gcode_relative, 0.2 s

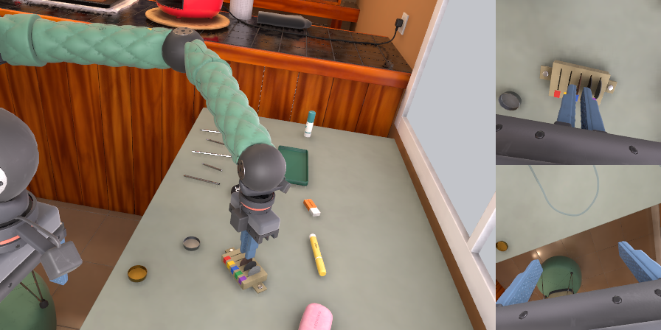R 733 -404 1024, 0 0 -100, 0 -100 0, 110. L 920 -19 839, 0 0 -100, 74 -68 0, 9. Camera 1005 -634 1431, -15 84 -53, 96 25 12

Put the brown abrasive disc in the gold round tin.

T1 G91 G1 X-0.1 Y-0.1 Z0.0
T2 G91 G1 X-0.5 Y0.3 Z-3.4 A0.0 B0.0 C0.0 S9.4
